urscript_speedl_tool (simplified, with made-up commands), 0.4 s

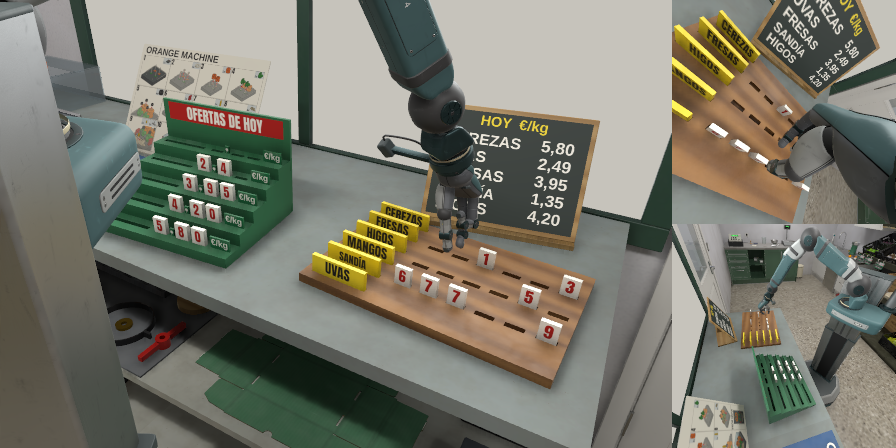R 199 436 718, -3 95 -32, 67 26 69, 13, tips 15 27 125, 15 67 126, 6 44 74. Base. Camera 567, 1 49 87, 100 -2 0

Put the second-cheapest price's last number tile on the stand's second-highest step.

speedl(in_tool([-0.244, 0.050, 0.086, 0.23, -0.05, -0.10]), a=5)
rq_move(220)
set_thumb([0.000, 0.000, 0.000])
set_index([0.000, 0.000, 0.000])
set_middle([0.000, 0.000, 0.000])
set_base([0.000, 0.000, 0.000])
